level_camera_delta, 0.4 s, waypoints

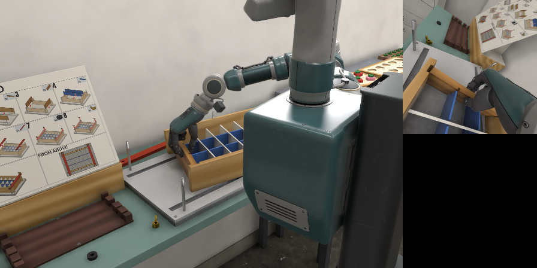R -68 594 1117, 1 100 1, -96 1 -28, 11, tips 15 34 125, 21 60 126, 5 60 126, -10 40 66, -22 39 60. Base. Camera 660, -1 43 90, 100 3 0

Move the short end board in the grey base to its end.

R499471500499500501489t499508495i500494498m497496496r500500499l501500500 B500500500
